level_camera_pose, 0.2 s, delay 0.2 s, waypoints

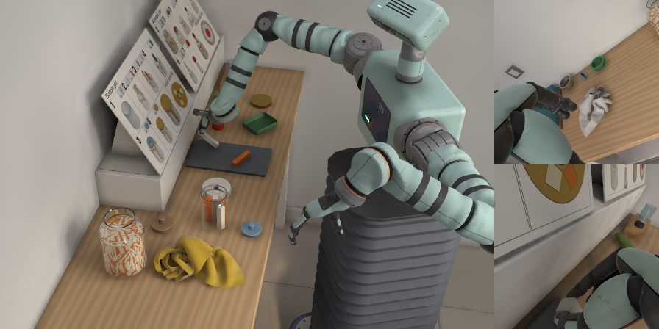R -136 1304 1858, -41 91 -1, -1 1 100, 7, tips 12 25 104, 13 52 106, 5 36 61. L 158 949 991, 0 100 0, 98 0 19, 81, tips 13 10 103, 18 -89 104, 3 -90 105. Base. Camera 1383, 1 61 79, 100 -2 0
R466826714459591499499501600007t500500500i500500500m500500500 L539737498500600500598500519081t500500500i500500500m500500500 B500500500

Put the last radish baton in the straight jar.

R469815714450587500499500600004t501502500i500499500m500500499
